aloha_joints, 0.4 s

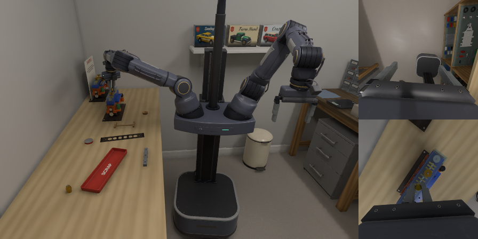R joints 66 44 -88 82 65 73 -20, -138 -681 185, -14 -16 -98, -76 65 0, 16. L joints -7 23 0 77 -20 83 10, 495 237 321, 0 0 -100, 0 -100 0, 110. Torso joints 572. Base. Camera 1243 -130 697, -88 -6 -47, -7 100 1
[-0.130, 0.395, -0.004, 1.349, -0.348, 1.452, 0.177, 1.00, 1.144, 0.771, -1.539, 1.438, 1.142, 1.265, -0.344, 0.15, 0.572, 0.000, 0.000, 0.000]

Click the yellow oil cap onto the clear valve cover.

[-0.130, 0.395, -0.004, 1.349, -0.348, 1.452, 0.178, 1.00, 1.150, 0.786, -1.516, 1.452, 1.157, 1.238, -0.353, 0.08, 0.572, 0.000, 0.000, 0.000]
